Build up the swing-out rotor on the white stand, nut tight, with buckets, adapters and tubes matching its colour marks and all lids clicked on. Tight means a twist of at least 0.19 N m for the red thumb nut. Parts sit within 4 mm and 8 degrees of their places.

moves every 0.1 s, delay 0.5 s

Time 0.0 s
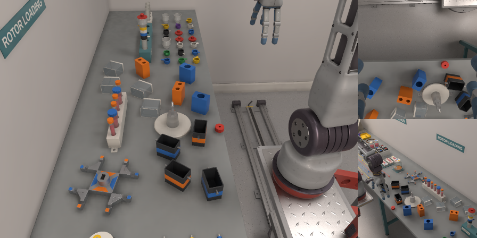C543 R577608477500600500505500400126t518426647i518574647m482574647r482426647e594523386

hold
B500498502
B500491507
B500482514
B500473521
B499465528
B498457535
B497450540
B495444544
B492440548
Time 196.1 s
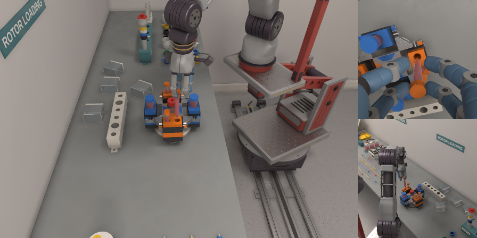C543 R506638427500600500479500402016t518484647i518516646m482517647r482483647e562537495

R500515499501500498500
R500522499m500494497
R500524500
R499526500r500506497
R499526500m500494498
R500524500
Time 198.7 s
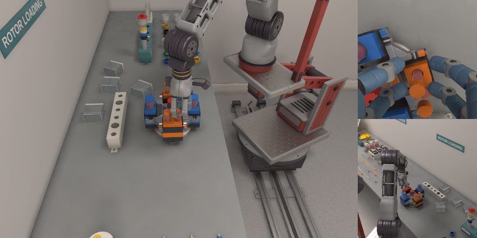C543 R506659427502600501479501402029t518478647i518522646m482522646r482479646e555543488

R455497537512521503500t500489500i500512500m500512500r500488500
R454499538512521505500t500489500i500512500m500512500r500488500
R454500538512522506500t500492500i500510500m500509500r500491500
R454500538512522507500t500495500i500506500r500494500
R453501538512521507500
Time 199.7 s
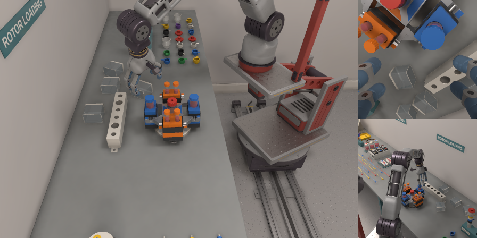C543 R470649458502595531426522436088t518448647i518552647m482552647r482448647e538551492

R459510533511516511500
R463514531510514511500
R469521527508512510500
R475526522506509508500
R483532515505505505500
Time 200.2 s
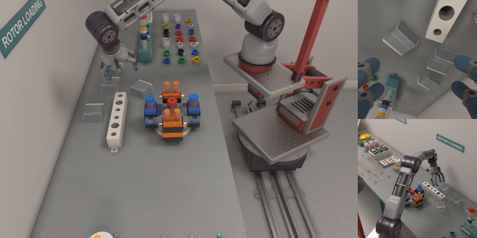C543 R445649480502586550405518474090t518447647i518553647m482553647r482447647e522566494

R492534509503503503500
R497534504
R499533503
R500529502
R500524501
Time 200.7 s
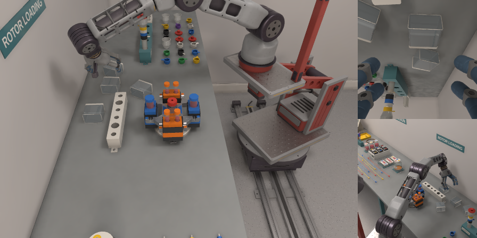C543 R426658496502578563400502500090t518447647i518553647m482553647r482447647e508585496

R500514501
R500504500
hold
hold
R500504504
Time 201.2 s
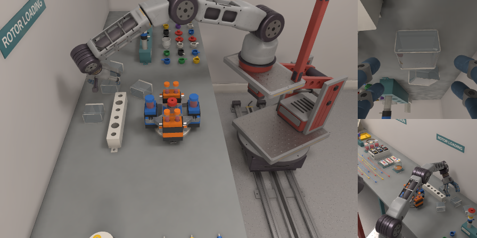C543 R424675499502576565400499503090t518447647i518553647m482553647r482447647e504595495

R500509508
R500513510
R500514511499501500500t500502500i500499500m500499500r500502500
R500516514t500505500i500495500m500496500r500505500
R500518516
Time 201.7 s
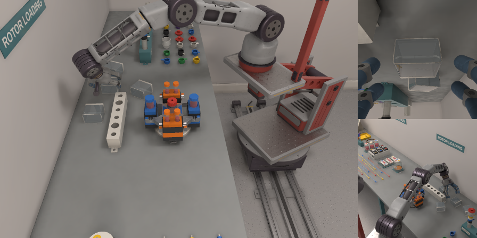C543 R424679499501576565400499503090t518447647i518553647m482553647r482447647e504596495

R501517514i500495500m500496500r500505500
R501512510t500502500m500497500r500503500
R500506505
Ri500494500m500495500r500506500
Rt500511499i500480498m500480498r500520498
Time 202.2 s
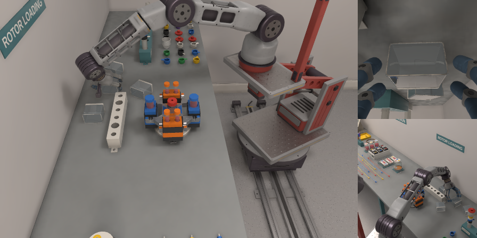C543 R424687506502577564400500504084t518450647i518550647m482551647r482450647e502597498

Rt500501500i500499500m500498500r500501500
Ri500499500m500499500r500502500
Rt500515498i500476496m500476496r500526496
Rt500532493i500454486m500454486r500547486
Rt500542487i500443474m500443474r500559474
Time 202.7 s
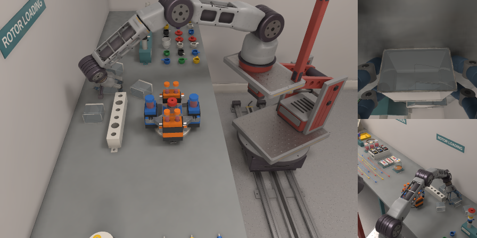C543 R424691509502577564400500504074t518453647i518544647m482545647r482456647e501598500

Rm500443475
Rt500540488i500444475r500558475
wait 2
R501489499500498499500
R503478497499495497500
R508470491497483491500
R514470485495470485500
R518472481495464482500
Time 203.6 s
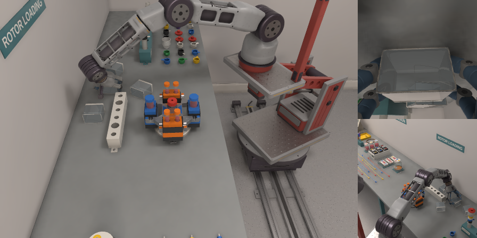C543 R424691509502577564400500504067t518458646i518540646m482541646r482458646e501598500

R518478481496462482500
R518482481498460482500
R519483481499460483500
R519486481500460484500
R518486481501459486500
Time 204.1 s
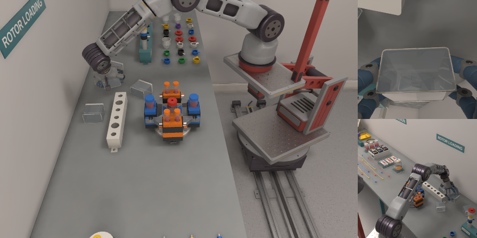C543 R428678504495580560405515472067t518458646i518540646m482541646r482458646e507584500

R518486481503459487500
R518486481504459488500
R518487481506459489500
R518487481507459490500
R519487480509459491500
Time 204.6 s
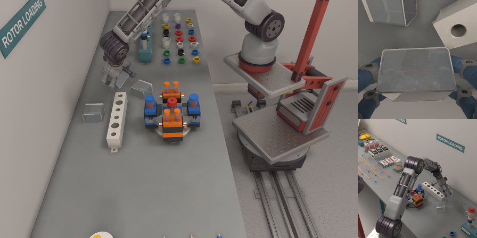C543 R438669494480585549458537417067t518458646i518540646m482541646r482458646e520565499

R518486481510458492500
R518486481512458493500
R518487482513459495500
R518487481514460496500
R518487481515460497500
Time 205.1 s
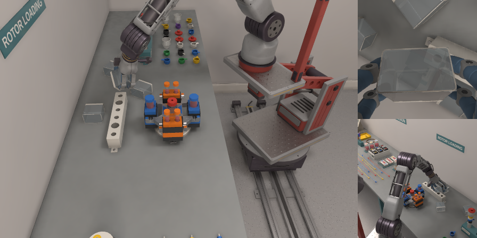C543 R447662483464586536534548419067t518458646i518540646m482541646r482458646e533551499

R518487481517460498500
R518487481518461499500
R518487481519462501500
R518487482520462502500
R518487481522463503500
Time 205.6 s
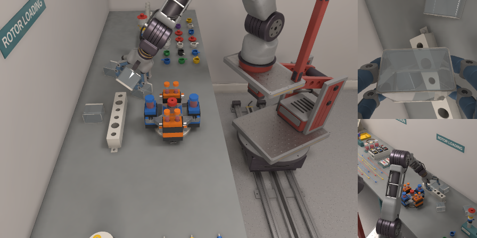C543 R456655472450583523581555480067t518458646i518540646m482541646r482458646e546542501

R518488481523464504500
R517489481524465505500
R517491481525466506500
R517494481525467507500
R516498483524470507500
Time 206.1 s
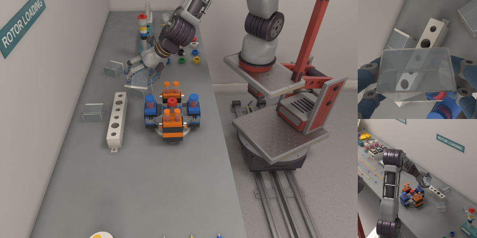C543 R466647461437577511567547558067t518458646i518540646m482541646r482458646e557536502

R511507489517480505500
R506514494509490503500
R502512497503496501500
hold
hold
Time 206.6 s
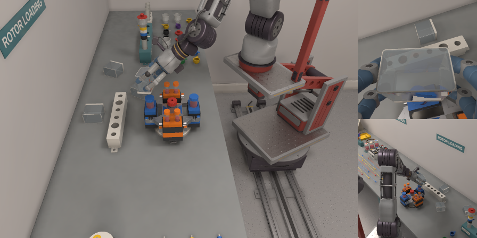C543 R475642450425566499510513599067t518458646i518540646m482541646r482458646e565533502

hold
R498507501499501500500
R498516502499501499500
R498524501499501499500
R500526500
R500528500
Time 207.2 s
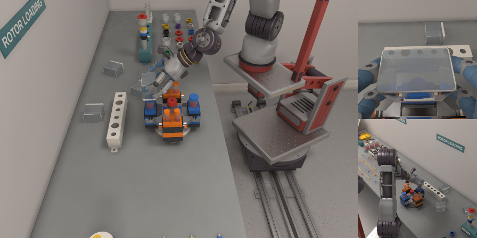C543 R478646447423564496495500600067t518458646i518540646m482541646r482458646e565534498

R500525500
R500519500
R500512500
R500509500
R500507500
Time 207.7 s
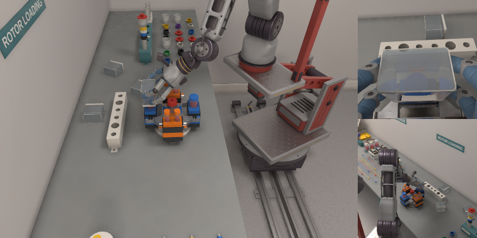C543 R477656448424564496497502600067t518458646i518540646m482541646r482458646e560538494

R500506500
hold
hold
R499502500
R499500500
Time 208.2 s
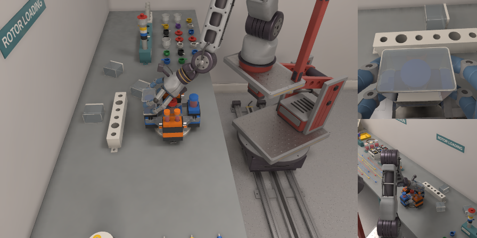C543 R477664448423564496497502600067t518458646i518540646m482541646r482458646e556543488

R499498500
R500497500
R500497500
R500497500
hold
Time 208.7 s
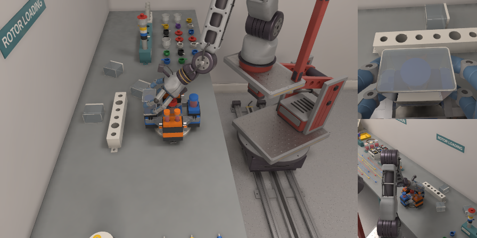C543 R477665448423564496497502600067t518458646i518540646m482541646r482458646e556543488

hold
hold
R500500500
R500501500t500531493i500455485m500455485r500546485
R500501500t500511499i500483498m500483498r500517498
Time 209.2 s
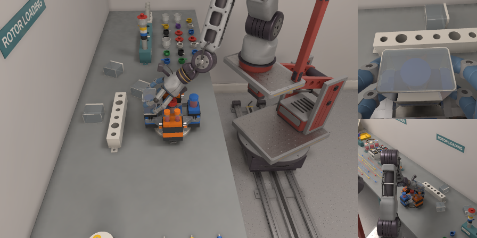C543 R477664448424565496497502600067t518458646i518540646m482541646r482458646e556542489

Rt500499500i500500501m500500501r500500501
Ri500501500
Rm500500499r500499500
Rt500500499m500500499
Rt500498500i500502500m500502500r500498500
Rt500494500i500507500m500506500r500495500
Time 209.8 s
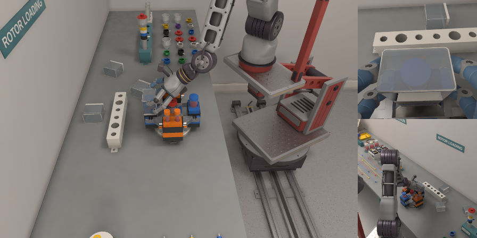C543 R477664448424565496497502600068t518457646i518541647m482542646r482457646e556542489

Ri500507500
R500501500t500498501i500504500m500503500
R501499500m500501500
R508492501t500497500i500503500m500504500r500496500
R516483501
R519475501i500503500
R517470503498502499500
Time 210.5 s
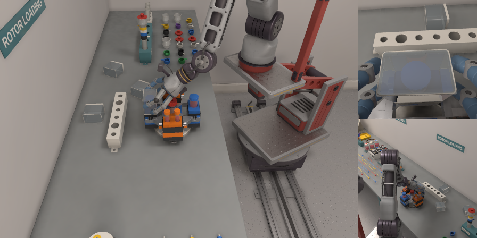C543 R477664448424564496497502600082t518450646i518548647m482548646r482452647e556542489

R504472511489512496500
R489479520478523493500
R480488525473530491500
R480493526472533491500
R479497526472534492500
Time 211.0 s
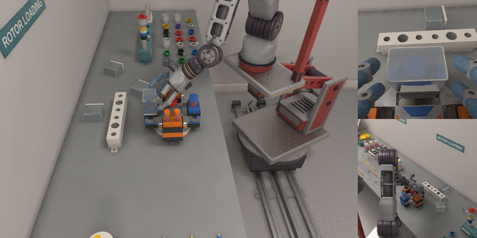C543 R482658448423564496497502600089t518447646i518552647m482552646r482448647e562538493

R479497527473535492500
R479499527475536492500
R479499527476537493500
R479500526478538494500
R480500526479539494500
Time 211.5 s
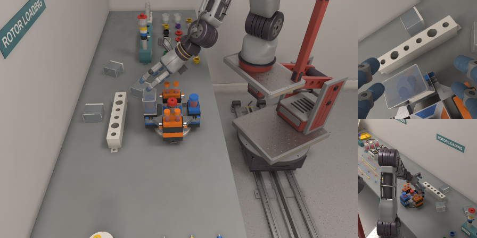C543 R478648459431573501539536585090t518447646i518553647m482553646r482447647e565532505

R480500526480539494500
R479499527481540495500
R479499527483541496500
R479500526484541497500
R479500526485542497500
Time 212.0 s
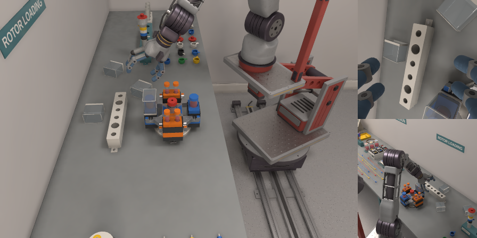C543 R467647473444583506582554518090t518447646i518553647m482553646r482447647e560532511

R479500527486543497500
R479499527488543498500
R479499526490543498500
R479500526491543499500
R479500527493544500500
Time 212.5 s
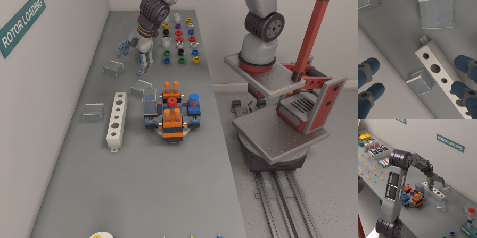C543 R456647488459590512569539439090t518447646i518553647m482553646r482447647e551535515

R479500527494544500500
R478500526495544501500
R478500526497545502500
R479500527499545502500
R479501527500544502500
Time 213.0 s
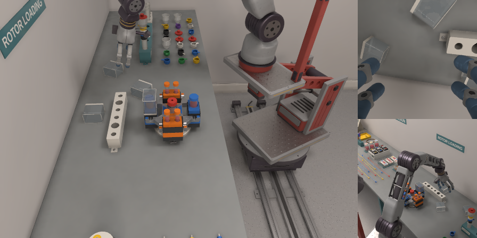C543 R445647503476595518501519402090t518447646i518553647m482553646r482447647e539541518

R478502527501544503500
R478506527503545504500
R479509527504544504500
R480516526506543504500
R481523525507540504500
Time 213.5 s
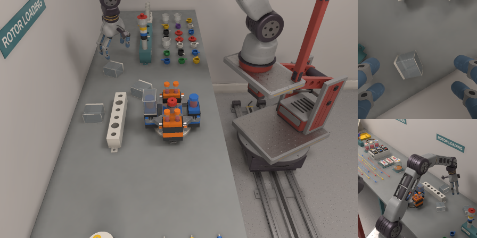C543 R434647518492597524426510433090t518447646i518553647m482553646r482447647e525551522

R485531518506529504500
R491534513504518503500
R496534507502509502500
R499534503
R501529500
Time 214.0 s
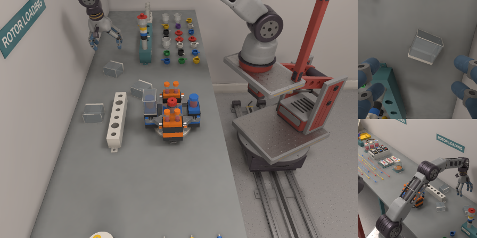C543 R423651533508595529401505510090t518447646i518553647m482553646r482447647e509568526

R501525500
R500513500500500500500
hold
R500500500
hold
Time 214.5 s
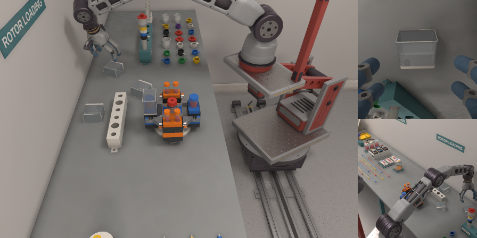C543 R419669539514594532409500541090t518447646i518553647m482553646r482447647e501582528

R500501500
R501506502
R501512504
R502515505
R502517506t500504500i500499500m500498500r500501500
R503520507499500500500t500507500i500496500m500494500r500504500
